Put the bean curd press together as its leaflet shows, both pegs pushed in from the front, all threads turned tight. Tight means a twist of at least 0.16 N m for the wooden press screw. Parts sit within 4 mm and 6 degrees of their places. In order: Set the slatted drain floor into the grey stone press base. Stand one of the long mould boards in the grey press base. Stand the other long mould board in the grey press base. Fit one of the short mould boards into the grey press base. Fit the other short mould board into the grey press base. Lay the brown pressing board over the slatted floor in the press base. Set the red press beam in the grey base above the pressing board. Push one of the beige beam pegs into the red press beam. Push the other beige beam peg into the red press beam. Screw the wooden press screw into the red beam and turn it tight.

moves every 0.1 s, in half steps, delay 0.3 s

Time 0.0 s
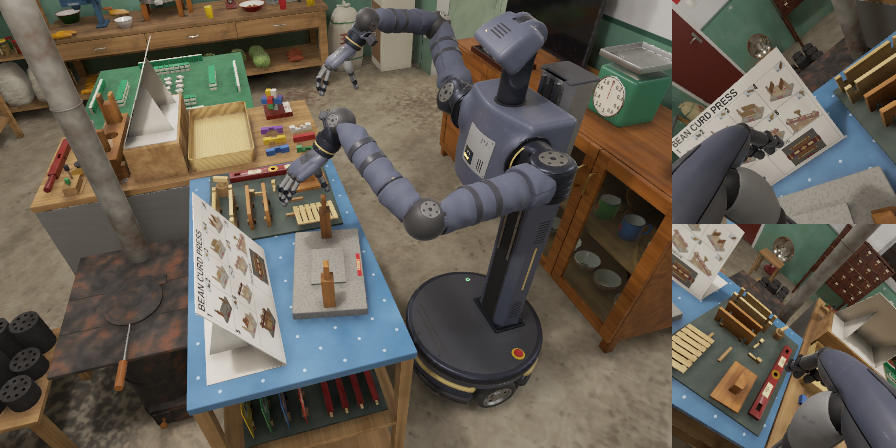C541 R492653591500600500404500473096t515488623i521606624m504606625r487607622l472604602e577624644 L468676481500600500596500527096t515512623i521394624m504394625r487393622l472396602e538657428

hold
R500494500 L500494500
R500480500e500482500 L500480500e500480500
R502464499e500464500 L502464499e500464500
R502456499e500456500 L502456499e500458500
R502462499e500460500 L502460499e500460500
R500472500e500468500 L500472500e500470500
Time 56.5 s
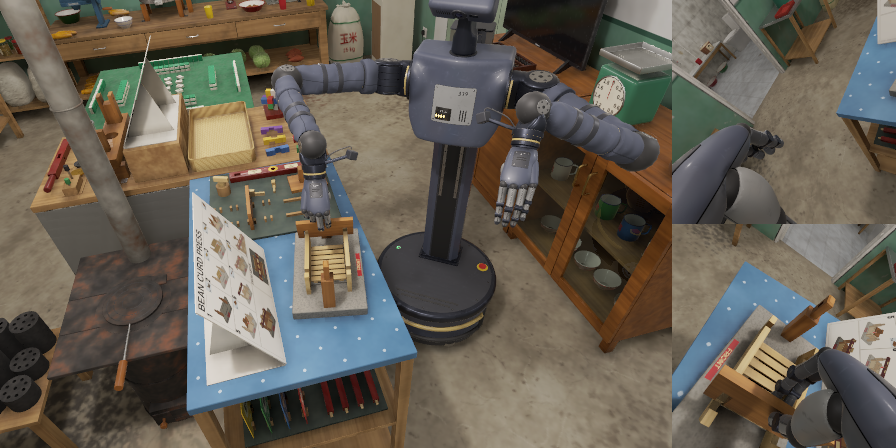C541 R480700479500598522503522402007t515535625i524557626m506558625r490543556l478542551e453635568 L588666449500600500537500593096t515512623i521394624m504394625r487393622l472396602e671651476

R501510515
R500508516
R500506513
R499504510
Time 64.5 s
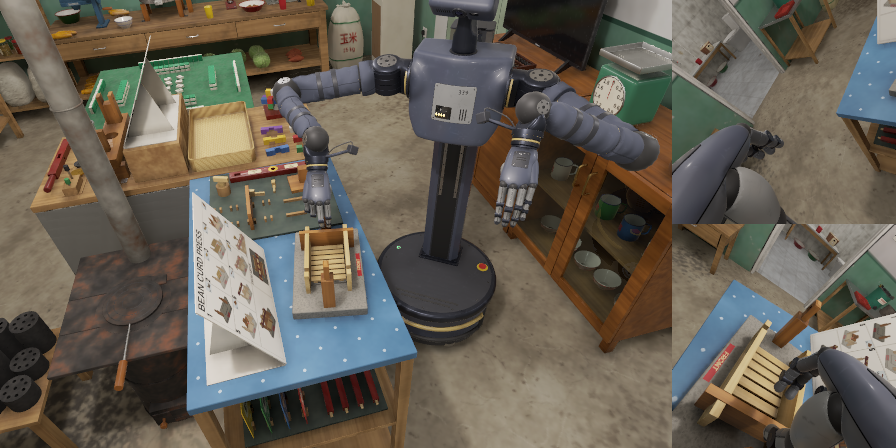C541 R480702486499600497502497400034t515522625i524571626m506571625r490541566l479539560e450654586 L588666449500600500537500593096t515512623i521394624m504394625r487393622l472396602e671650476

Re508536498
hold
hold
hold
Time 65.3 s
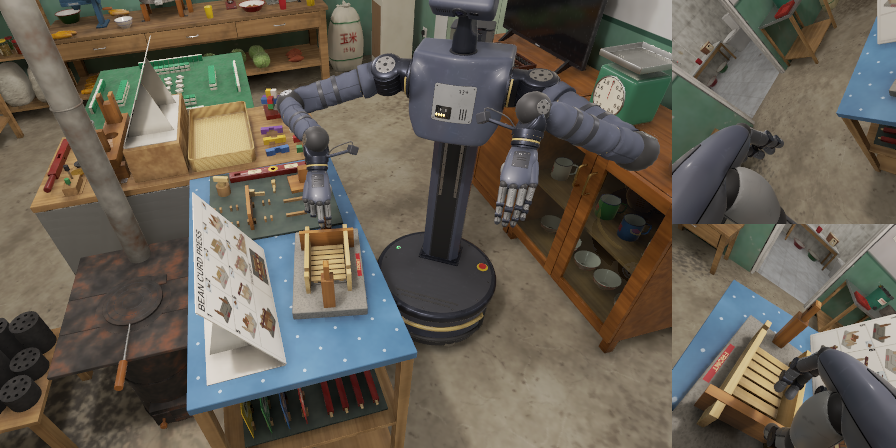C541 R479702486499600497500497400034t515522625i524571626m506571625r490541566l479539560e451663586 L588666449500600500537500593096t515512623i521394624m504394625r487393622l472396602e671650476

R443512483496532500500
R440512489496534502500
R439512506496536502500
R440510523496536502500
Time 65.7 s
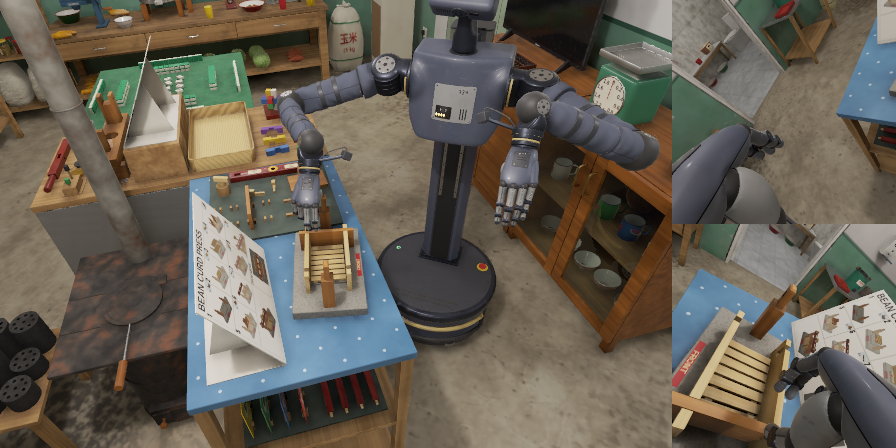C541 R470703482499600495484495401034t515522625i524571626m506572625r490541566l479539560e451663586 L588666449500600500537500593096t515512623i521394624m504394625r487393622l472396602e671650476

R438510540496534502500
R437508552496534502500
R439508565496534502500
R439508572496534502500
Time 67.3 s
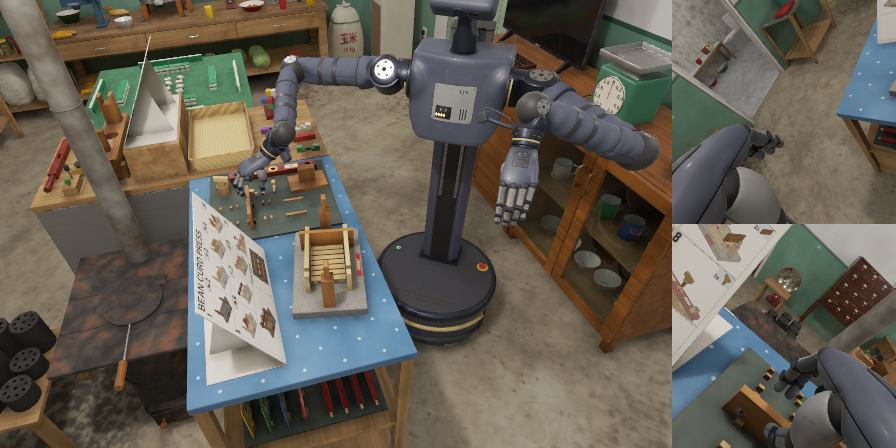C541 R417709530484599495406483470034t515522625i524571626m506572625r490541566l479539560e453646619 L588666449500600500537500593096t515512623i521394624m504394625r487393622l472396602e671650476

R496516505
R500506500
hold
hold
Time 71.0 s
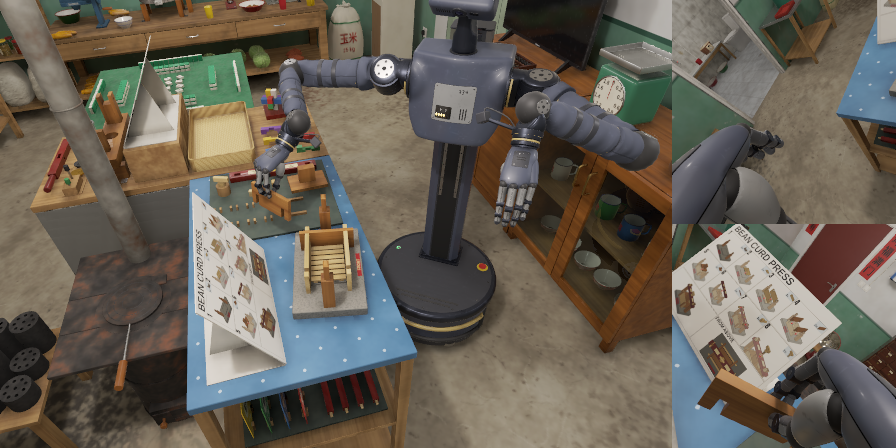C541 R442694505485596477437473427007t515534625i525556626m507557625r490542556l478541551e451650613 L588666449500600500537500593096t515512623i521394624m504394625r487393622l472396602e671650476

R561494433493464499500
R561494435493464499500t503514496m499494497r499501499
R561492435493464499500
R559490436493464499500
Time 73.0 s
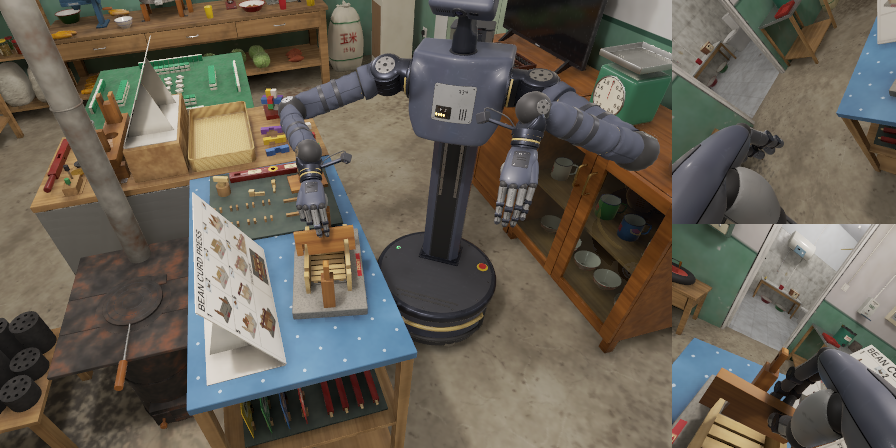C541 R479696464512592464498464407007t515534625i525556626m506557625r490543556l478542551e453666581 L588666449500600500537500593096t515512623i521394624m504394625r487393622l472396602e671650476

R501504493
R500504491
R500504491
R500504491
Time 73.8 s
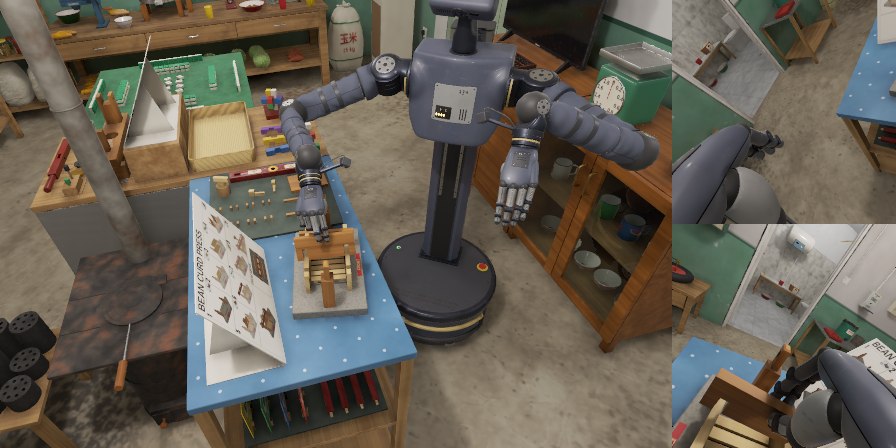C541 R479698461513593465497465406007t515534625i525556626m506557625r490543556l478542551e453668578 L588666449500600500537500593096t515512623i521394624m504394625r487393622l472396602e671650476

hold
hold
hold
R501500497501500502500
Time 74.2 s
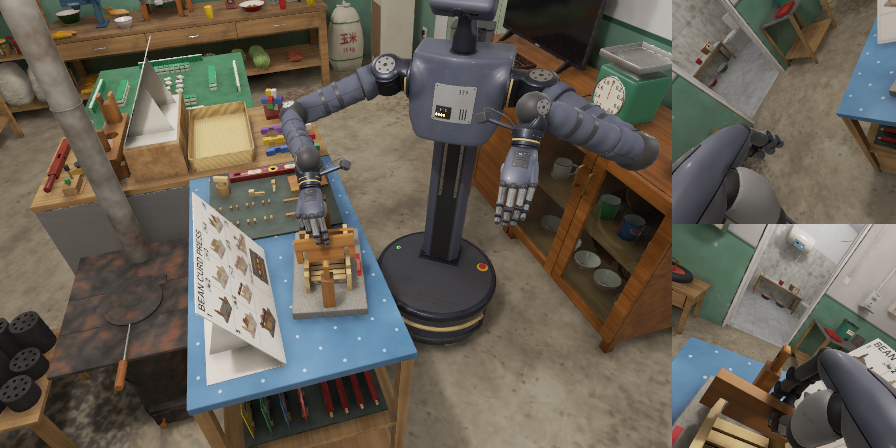C541 R479698460513593465497465406007t515534625i525556626m506557625r490543556l478542551e454668577 L588666449500600500537500593096t515512623i521394624m504394625r487393622l472396602e671650476

R502502495502500504500
R502502492
R502500492499500503500
R502500492500500504500t504514496m499495498
R502500492
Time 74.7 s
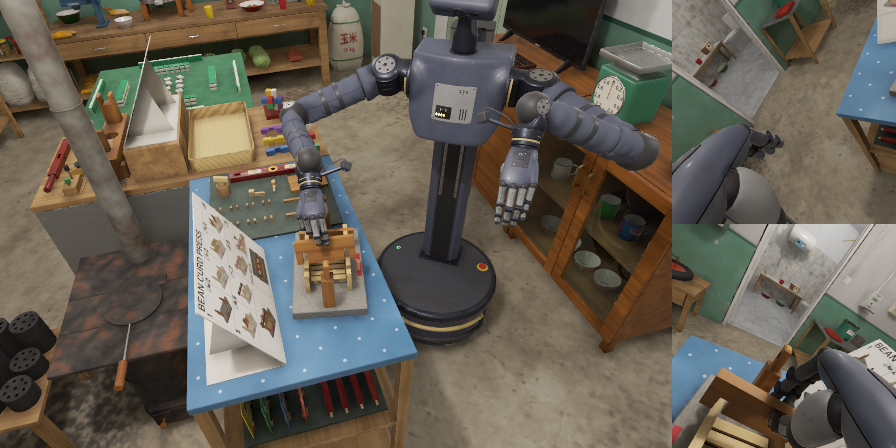C541 R479699459512593466497466406007t515534625i525556626m506557625r490543556l478542551e454669576 L588666449500600500537500593096t515512623i521394624m504394625r487393622l472396602e671650476

R504500491
R504500491499500503500
R501500490
R502500492499500503500
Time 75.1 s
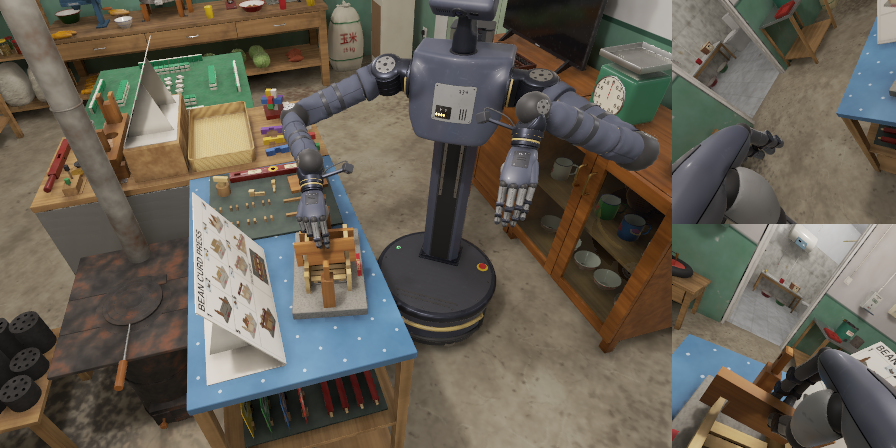C541 R480699457510593466498466406008t516534625i525556626m506557625r490543556l478542551e455669573 L588666449500600500537500593096t515512623i521394624m504394625r487393622l472396602e671650476

R503500494
R504502495499500503500
R504502495500500504500
R505502497
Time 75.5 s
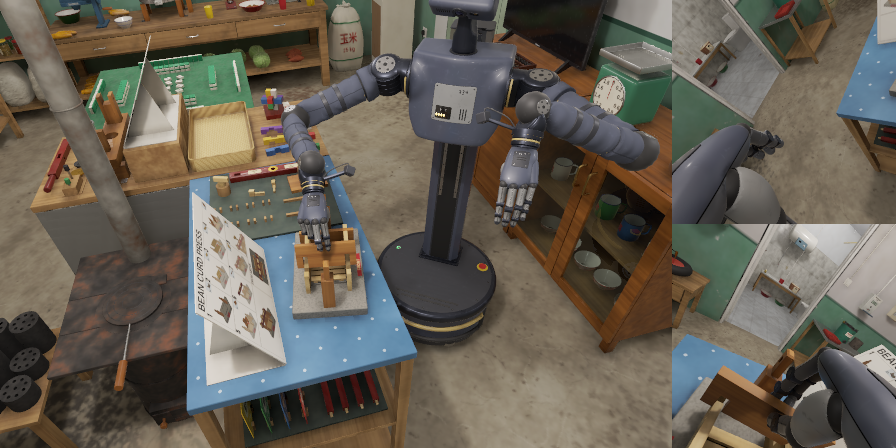C541 R480699455508593465498465406008t516534625i525556626m505557625r490543556l478542551e456670572 L588666449500600500537500593096t515512623i521394624m504394625r487393622l472396602e671650476

Rt502514495m500496498
hold
R500500500
hold
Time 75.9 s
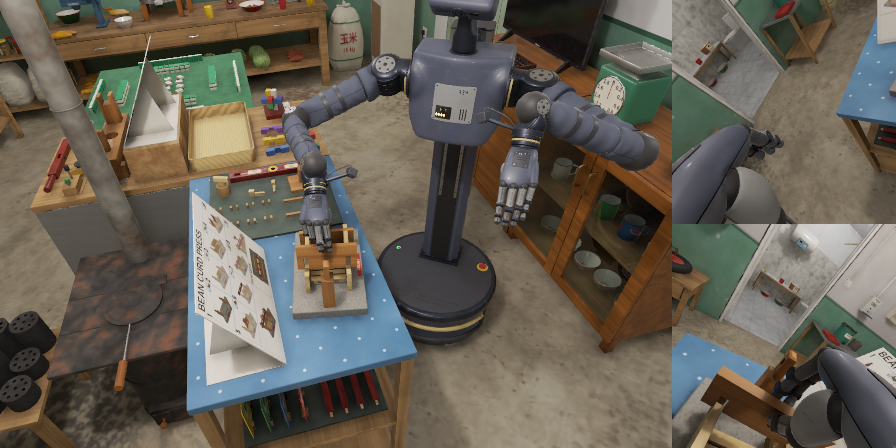C541 R481700454506594465499465406008t516534625i525556626m505557625r490543556l478542551e456670570 L588666449500600500537500593096t515512623i521394624m504394625r487393622l472396602e671650476

hold
R500506496498496501500
R500512491497496499500
R501510488
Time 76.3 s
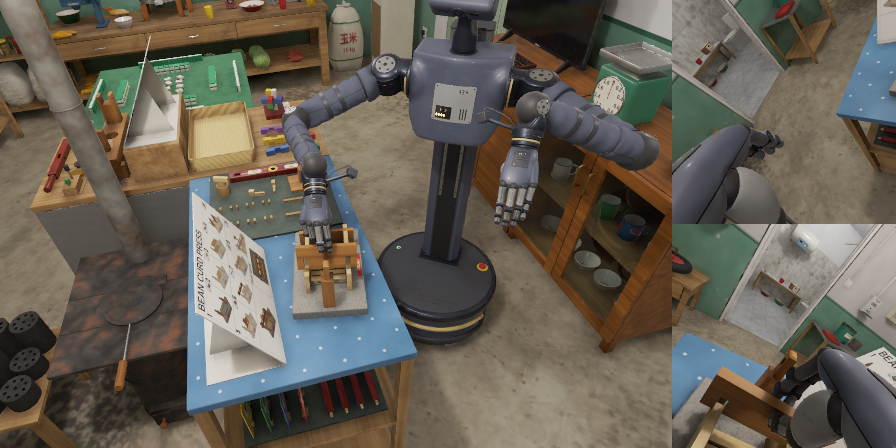C541 R481700454506594465499465406008t516534625i525556626m506557625r490543556l478542551e456670570 L588666449500600500537500593096t515512623i521394624m504394625r487393622l472396602e671650476

R501504488
R500502491500498500500
R499502494
R499502494
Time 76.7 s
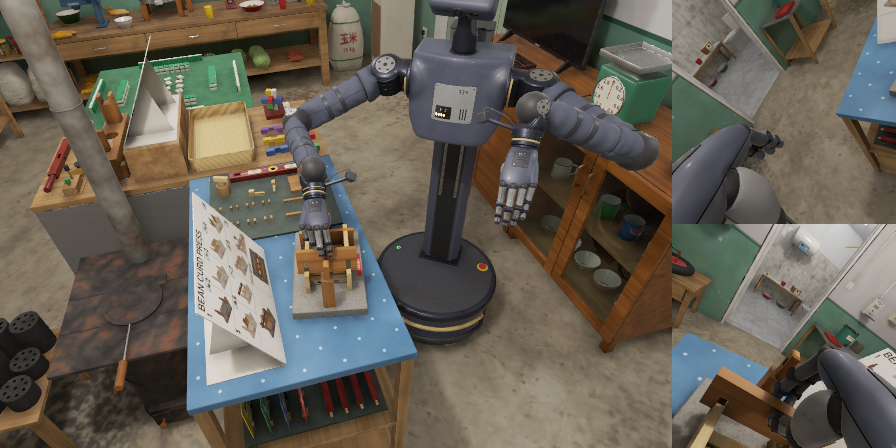C541 R481702452507593465501464407008t516534625i525556626m506557625r490543556l478542551e457671569 L588666449500600500537500593096t515512623i521394624m504394625r487393622l472396602e671650476

R500504496
R501506497
R504506498
R505506497
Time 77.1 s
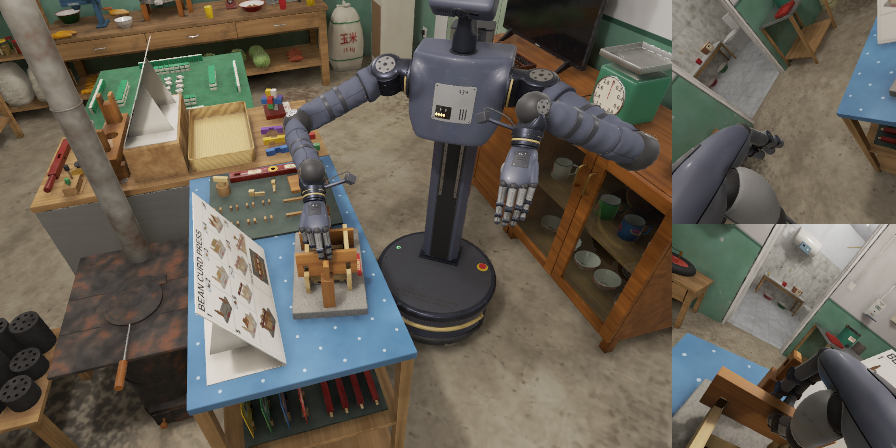C541 R481703450508593465501465407008t516534625i525556626m506557625r490543556l478542551e457671568 L588666449500600500537500593096t515512623i521394624m504394625r487393622l472396602e671650476

R503506496
R501510497t501514496
R499512498
R499508498
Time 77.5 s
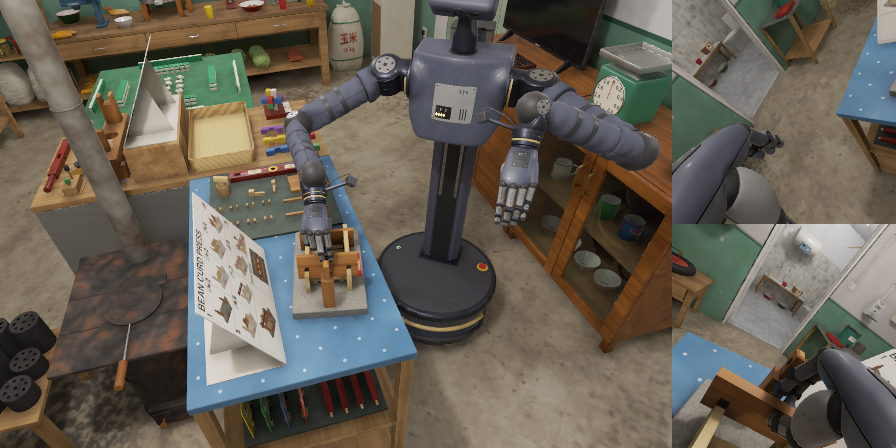C541 R482704449508593465501464407007t516534625i525556626m506557625r490543556l478542551e458672567 L588666449500600500537500593096t515512623i521394624m504394625r487393622l472396602e671650476

hold
hold
hold
hold
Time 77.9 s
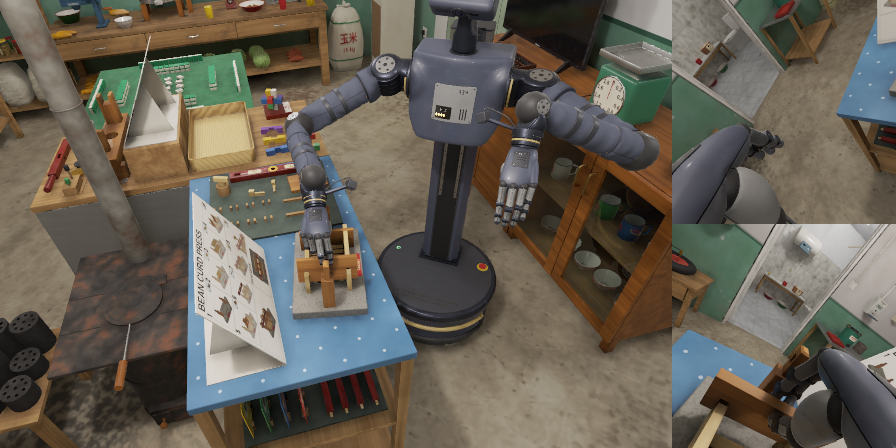C541 R481706449508593465501465407008t515534625i525556626m506557625r490543556l478542551e458673567 L588666449500600500537500593096t515512623i521394624m504394625r487393622l472396602e671650476

hold
R498496501
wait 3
R501500502500502500500
R502502504498504501500
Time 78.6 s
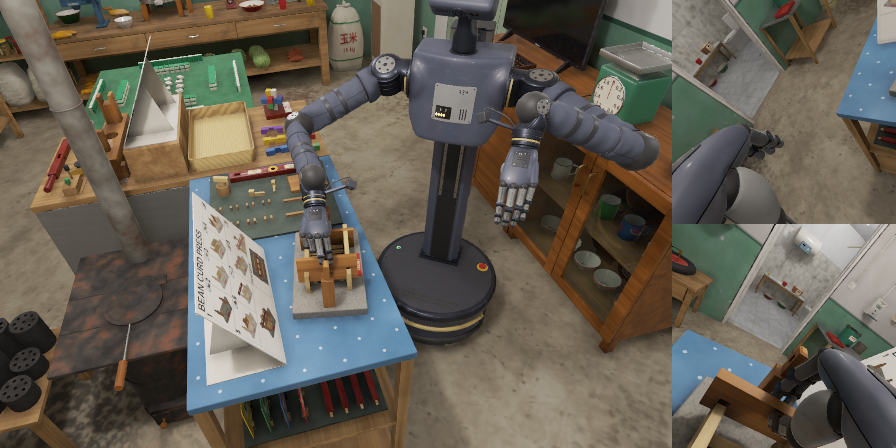C541 R481706449508593465501464407008t515534625i525556626m506557625r490543556l478542551e458673567 L588666449500600500537500593096t515512623i521394624m504394625r487393622l472396602e671650476

R503502505498504501500
R501500506498504501500
R501502506
R502502508
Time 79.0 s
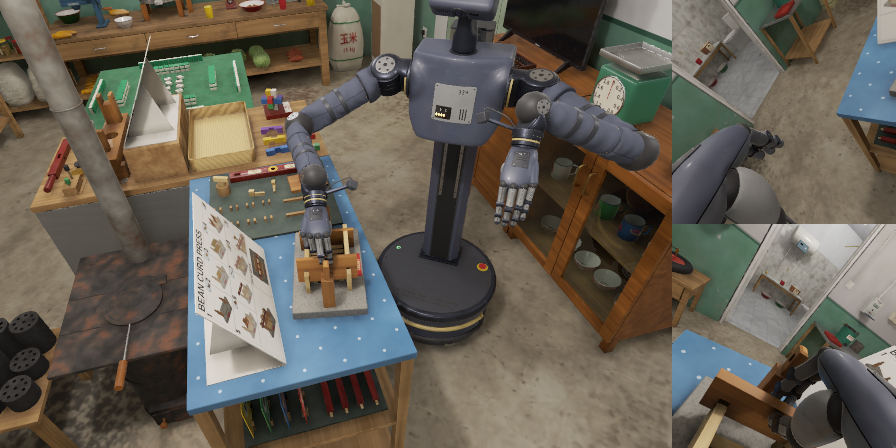C541 R481706449507593464500464407008t515534625i525556626m506557625r490543556l478542551e458674567 L588666449500600500537500593096t515512623i521394624m504394625r487393622l472396602e671650476

R500502509
R499502507
R499502503507500501500
R501502497514500501500
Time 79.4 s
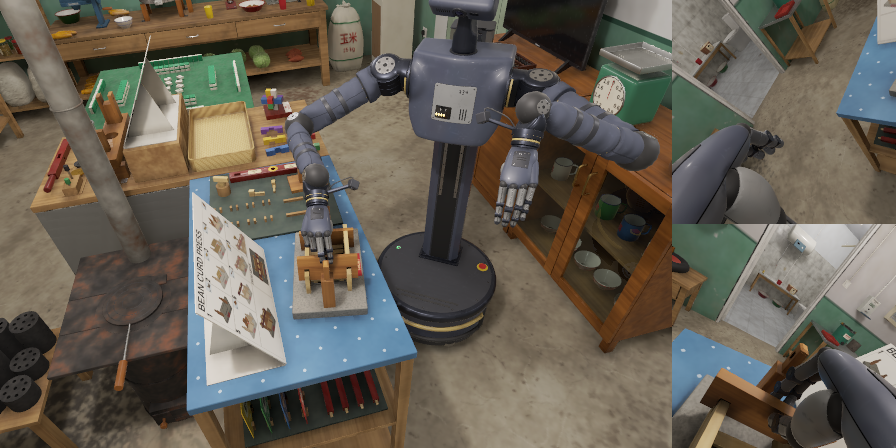C541 R481707451506593463499463407007t515534625i525556626m506557625r490543556l478542551e458674568 L588666449500600500537500593096t515512623i521394624m504394625r487393622l472396602e671650476

R501502493516500500500
R501504493516500500500
R500508491517500502500
R501510490517500502500e506482469
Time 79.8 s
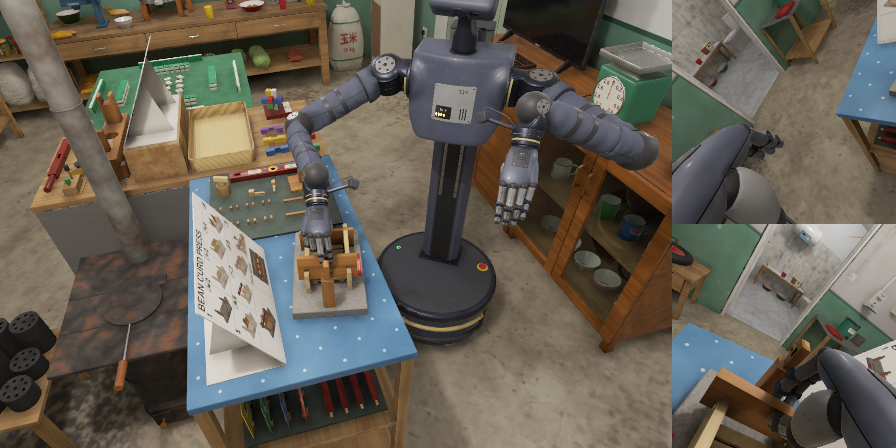C541 R481707451505596471499471404007t515534625i525556626m506557625r490543556l478542551e459672566 L588666449500600500537500593096t515512623i521394624m504394625r487393622l472396602e671650476

R502510495512500501500e504488482
hold
hold
hold
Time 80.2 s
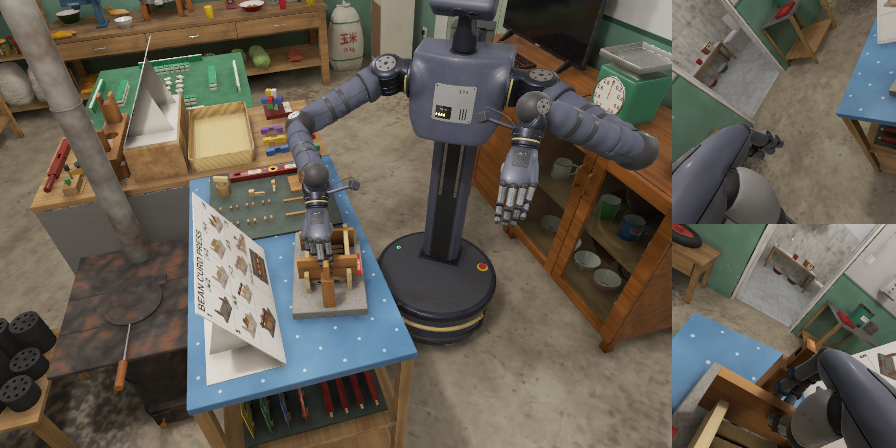C541 R481707450505598481499481402007t515534625i525556626m506557625r490543556l478542551e460670561 L588666449500600500537500593096t515512623i521394624m504394625r487393622l472396602e671650476

R500502500
R500496500
R499490498
R500484500
hold
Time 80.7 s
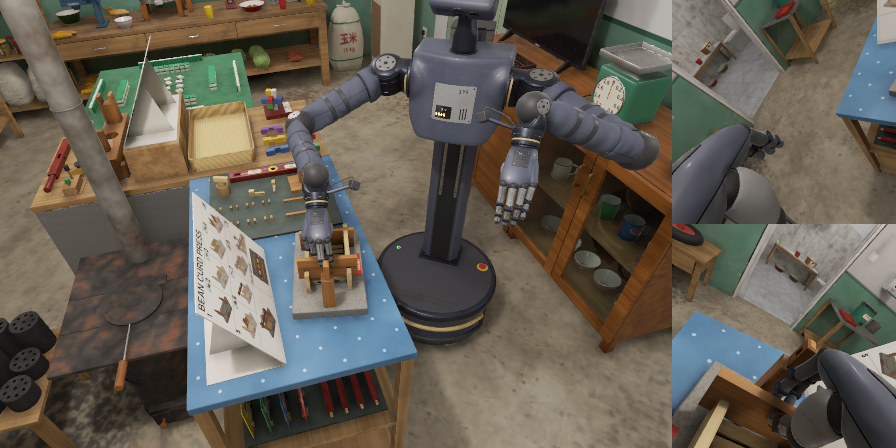C541 R481707450505598482499482402007t515534625i525556626m506558625r490543556l478542551e460669560 L588666449500600500537500593096t515512623i521394624m504394625r487393622l472396602e671650476

hold
Rt503514496i498491497
hold
hold
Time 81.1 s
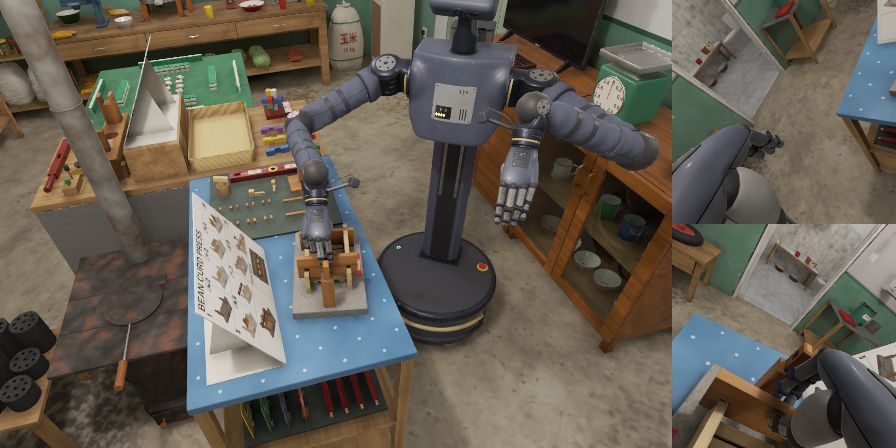C541 R481705450505598482499482402008t515534625i525556626m506558625r490543556l478542551e459668560 L588666449500600500537500593096t515512623i521394624m504394625r487393622l472396602e671650476

R500498500
R500500500496500500500
R500500500490500499500
R500502500486500499500
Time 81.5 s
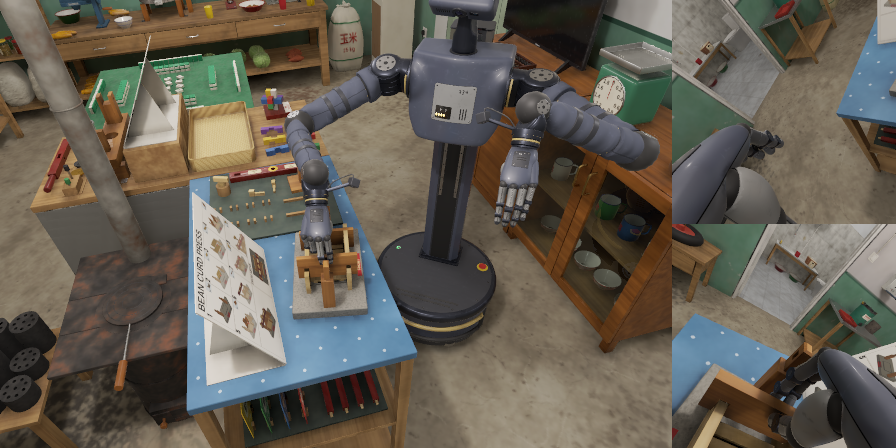C541 R481705450505598482499482402008t515534625i525555626m506558625r490543556l478542551e459668560 L588666449500600500537500593096t515512623i521394624m504394625r487393622l472396602e671650476

R498502501483498498500
R498502501485498497500
R498502501485500497500
R501502502488500499500
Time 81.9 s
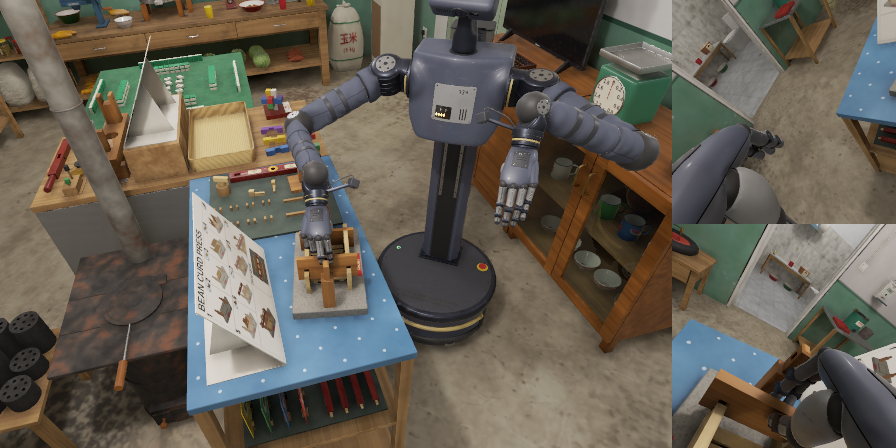C541 R481706449505596474499474403008t515534625i525555626m506557625r490543556l478542551e459670562 L588666449500600500537500593096t515512623i521394624m504394625r487393622l472396602e671650476

hold
hold
hold
R500502500499500498500
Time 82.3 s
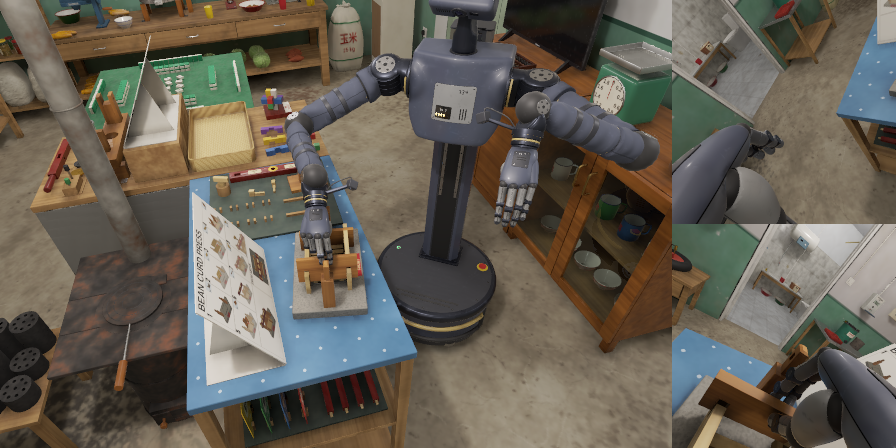C541 R481706449507593465499465406008t515534625i525555626m506557625r490543556l478542551e458673567 L588666449500600500537500593096t515512623i521394624m504394625r487393622l472396602e671650476

hold
R501504502
R502502504499500498500
R503502505
R501502506
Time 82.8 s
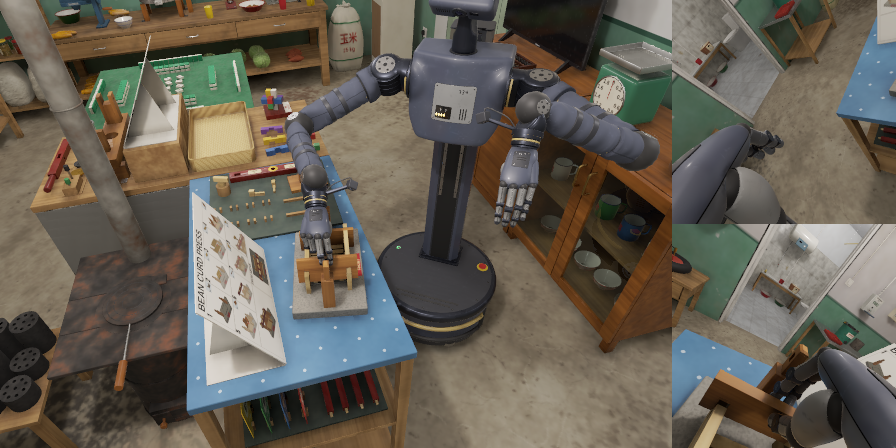C541 R481706449507593465499465407008t515534625i525555626m506557625r490543556l478542551e458673567 L588666449500600500537500593096t515512623i521394624m504394625r487393622l472396602e671650476

R499502507
R499502507503500501500
R499502503507500501500
R501504497512500501500
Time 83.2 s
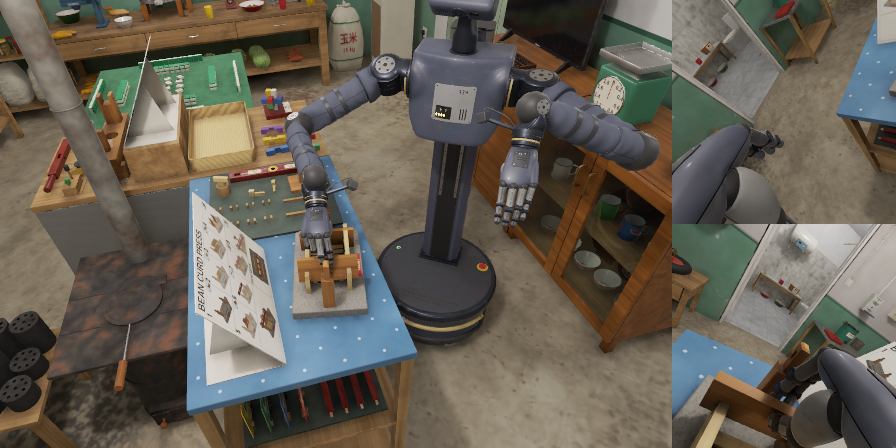C541 R481707450508593464499464407007t515534625i525555626m506557625r490543556l478542551e458673568 L588666449500600500537500593096t515512623i521394624m504394625r487393622l472396602e671650476

R502504495516500500500
R502504495517500502500
R501506493517500502500
R501506493517500502500
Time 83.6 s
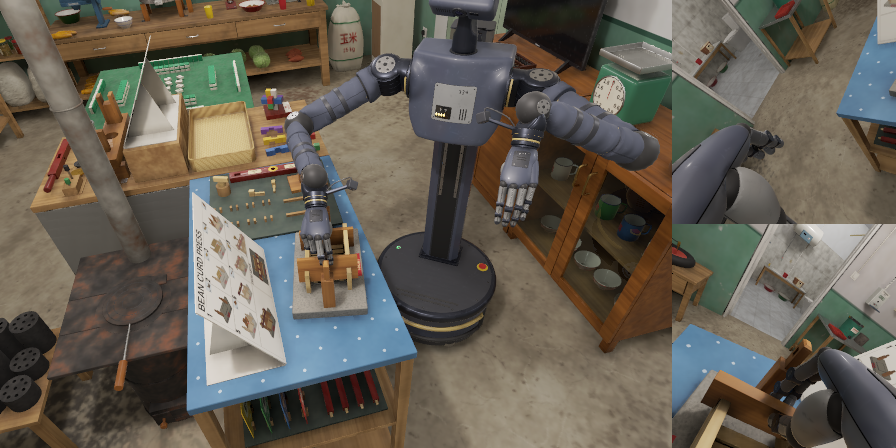C541 R481708450508596472499472404007t515534625i525555626m506557625r490543556l478542551e459672565 L588666449500600500537500593096t515512623i521394624m504394625r487393622l472396602e671650476

R500504496512500501500
hold
hold
hold
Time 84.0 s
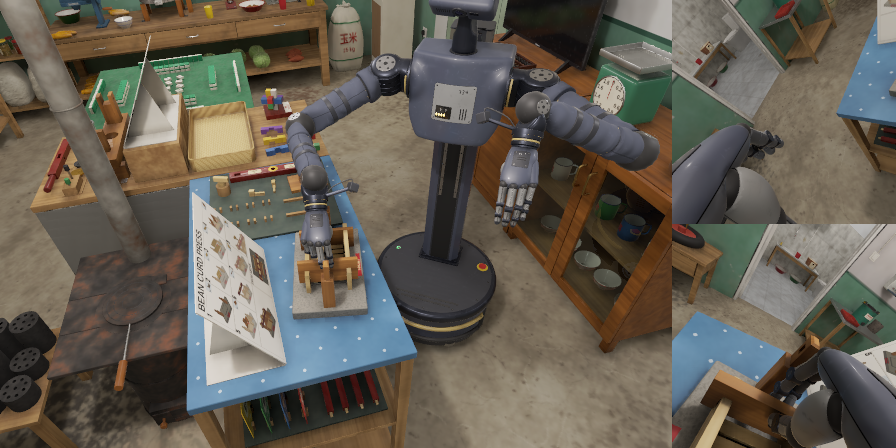C541 R481710449507598483499483401007t515534625i525555626m506557625r490543556l478542551e460670560 L588666449500600500537500593096t515512623i521394624m504394625r487393622l472396602e671650476

R501500497503500501500
R501502493504500500500
R501500490506502499500m500496499
R502500492506502499500
